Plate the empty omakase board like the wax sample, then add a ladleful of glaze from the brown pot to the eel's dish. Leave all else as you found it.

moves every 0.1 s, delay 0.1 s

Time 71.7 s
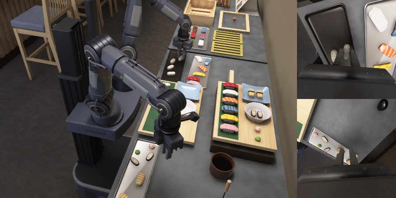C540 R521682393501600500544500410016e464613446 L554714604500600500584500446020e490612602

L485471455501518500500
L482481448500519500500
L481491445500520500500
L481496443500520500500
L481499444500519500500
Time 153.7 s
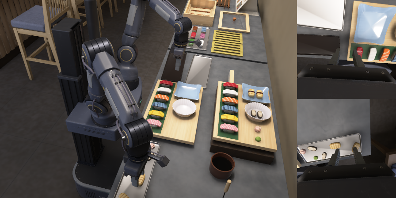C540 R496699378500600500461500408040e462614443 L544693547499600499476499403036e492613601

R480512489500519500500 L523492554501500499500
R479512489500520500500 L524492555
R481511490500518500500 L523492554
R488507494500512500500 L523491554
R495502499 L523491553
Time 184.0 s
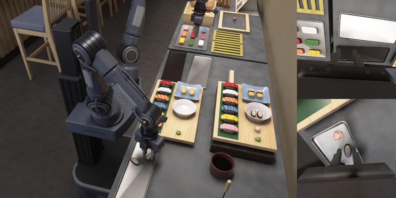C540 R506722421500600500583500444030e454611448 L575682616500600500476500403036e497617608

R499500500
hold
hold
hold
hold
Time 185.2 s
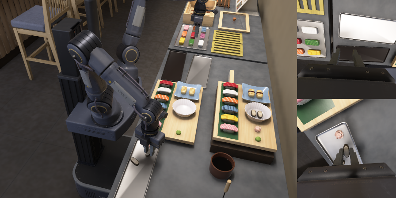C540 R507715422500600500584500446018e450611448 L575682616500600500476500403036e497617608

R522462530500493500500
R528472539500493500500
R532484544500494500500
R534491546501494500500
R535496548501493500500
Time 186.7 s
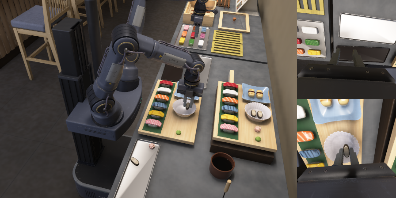C540 R551707482500600500597500476018e482613465 L575682616500600500476500403036e497617608

R499516499500500500507
R499508499
hold
hold
hold
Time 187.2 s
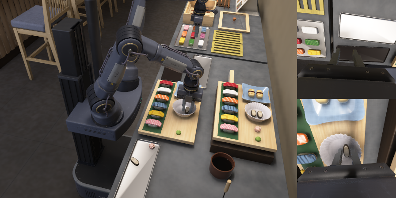C540 R551712482499600500597501476025e485614466 L575682616500600500476500403036e497617608

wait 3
R499486499500501499500
R498474498500503499500
R492472492500509500500
R485482484500516500505
R481490479500519500500
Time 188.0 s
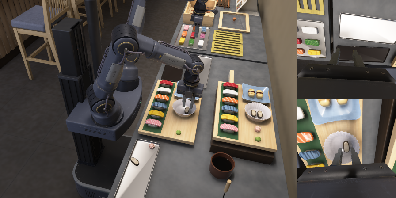C540 R550705481500600500596500470025e481613465 L575682616500600500476500403036e497617608

R480493477500520500500
R479496477500520500500
R480497478500519500500
R480498478500519500500
R479498477500520500500
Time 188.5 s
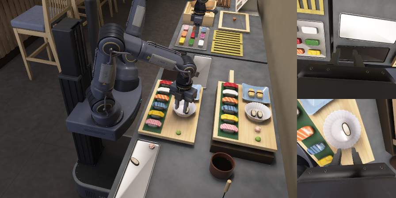C540 R541702470500600500580500440030e470610460 L575682616500600500476500403036e497617608

R479499477500520500500
R479499477500519500500
R480499477500519500500
R480499477500519500500
R479500478500520501500
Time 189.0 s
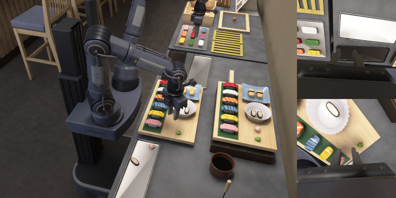C540 R531701458501600500555500416030e459609454 L575682616500600500476500403036e497617608

R479500478500520501500
R480500478500519500500
R480500477500519500500
R479500477500520500500
R479500477500520500500
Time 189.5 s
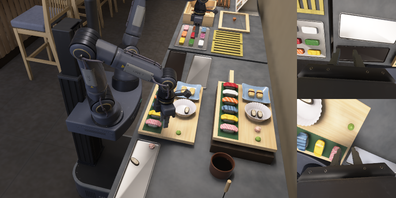C540 R521701447500600500523500403030e449610450 L575682616500600500476500403036e497617608

R479501478500519500500
R479501478499519500500
R480501478499520500500
R480502478500520500500
R480503478500519500500
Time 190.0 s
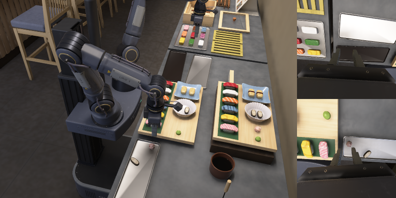C540 R511702435501600499488500401030e439612447 L575682616500600500476500403036e497617608

R479503478500519500500
R479504478500519500500e486504497
R479505478500520500500e488504497
R480505478500520500500e490503499
R480506478500520501500e493501501
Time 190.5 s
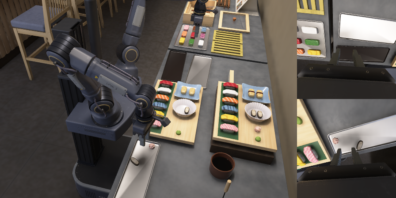C540 R501704424501600500455500411030e432614446 L575682616500600500476500403036e497617608

R480507478499519500500e495501502
R482507480499518500500e497500503
R487505487500512500500
hold
hold
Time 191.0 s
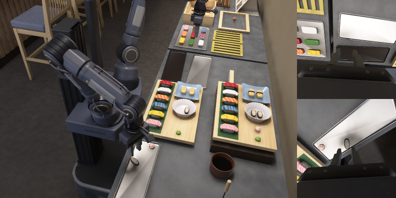C540 R492707414500600500430500429030e429614447 L575682616500600500476500403036e497617608

hold
hold
R500512501500496500500
R501525501500493500500
R500530501500494500500
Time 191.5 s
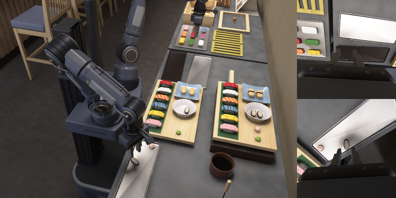C540 R492711414500600500432500427030e431614447 L575682616500600500476500403036e497617608

R500526500500497500500
R499521500
R499515500
R499508500
hold
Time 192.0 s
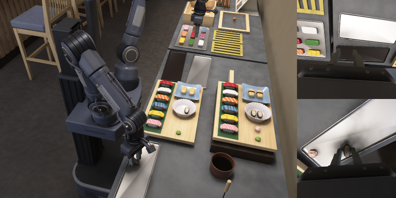C540 R492722414499600500435500424030e445611448 L575682616500600500476500403036e497617608

hold
R499499500500500499487
hold
hold
hold
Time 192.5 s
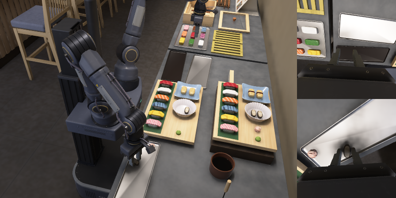C540 R492722414500600500435500424028e445611448 L575682616500600500476500403036e497617608

hold
hold
hold
hold
R499487500500502500500
R501473502500505500500
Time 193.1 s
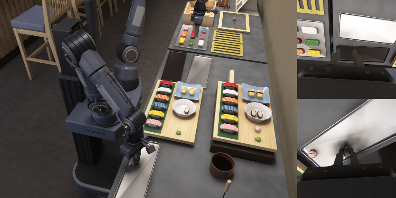C540 R492722414500600500435500424018e445611448 L575682616500600500476500403036e497617608

R506460510500510500500
R513456519500515500500
R521462530500518500500
R527472538500519501500
R532483545500519501500
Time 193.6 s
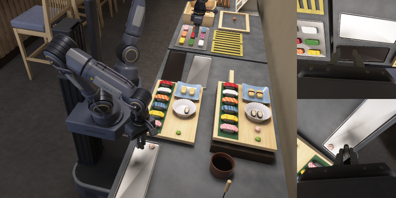C540 R499703423500600499419500441018e430614446 L575682616500600500476500403036e497617608

R533491546500519500500
R534496547501519499500
R534499547501519499500
R534500547501519500500
R533500547501519500500
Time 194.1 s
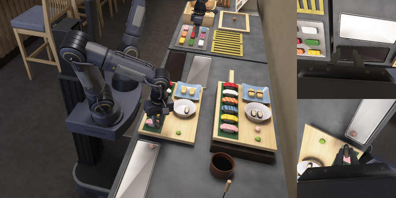C540 R517700447499600499404499471018e442611448 L575682616500600500476500403036e497617608

R533500546500519499500
R534501547500520499500e539496522
R534502546500519499500e539497527
R533503545501519500500
R530507542501518500500
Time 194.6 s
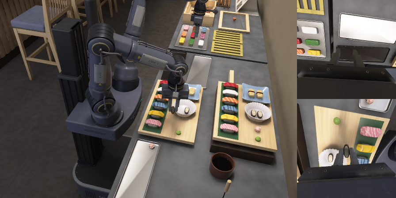C540 R534701471499600499400499504018e462609457 L575682616500600500476500403036e497617608

R526512536501516499500
R516519523500511499500
R506524508
R500522500
R499516499501500499507
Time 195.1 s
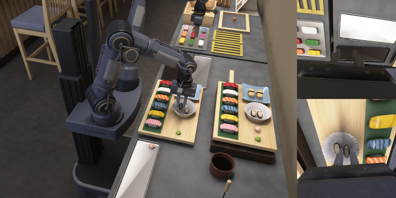C540 R544710484499600499403499524018e477611469 L575682616500600500476500403036e497617608

R498507499
R498504499
hold
hold
hold
